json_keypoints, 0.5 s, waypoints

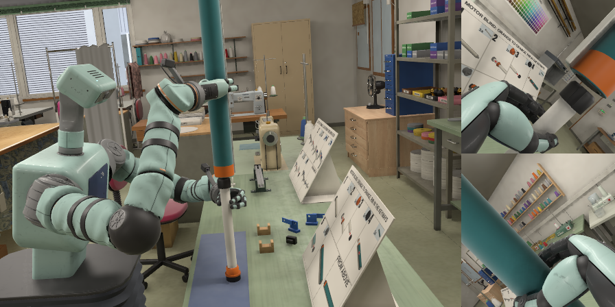R 469 -74 520, 1 100 -1, 100 -1 1, 44, tips 13 9 104, 17 65 105, 3 66 105. L 468 -70 216, -27 -96 0, -96 27 0, 20, tips 13 -20 105, 18 -52 106, 4 -53 105. Base. Camera 510 -1244 599, -2 98 -21, 100 0 -8
{"right": {"points": [466.9, -193.5, 520.4, 436.9, -73.1, 519.5, 500.4, -74.0, 519.9], "thumb": [12.5, 9.4, 104.4], "index": [17.0, 65.1, 105.4], "middle": [3.1, 65.8, 105.3]}, "left": {"points": [500.4, 45.5, 216.1, 449.1, -64.8, 216.0, 487.6, -75.5, 215.8], "thumb": [12.8, -20.1, 105.0], "index": [18.1, -51.9, 106.1], "middle": [3.6, -53.2, 105.0]}, "base": [0.0, 0.0, 0.000]}

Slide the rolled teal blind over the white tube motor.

{"right": {"points": [466.7, -192.2, 521.1, 443.7, -71.9, 520.0, 492.5, -72.5, 520.3], "thumb": [15.7, 35.3, 99.4], "index": [16.8, 48.5, 102.0], "middle": [3.6, 56.1, 103.0]}, "left": {"points": [500.2, 45.5, 216.2, 457.0, -67.0, 216.1, 479.3, -73.2, 215.9], "thumb": [15.7, -47.6, 95.1], "index": [16.6, -33.0, 98.0], "middle": [3.6, -45.4, 102.2]}, "base": [0.0, -0.2, 0.000]}
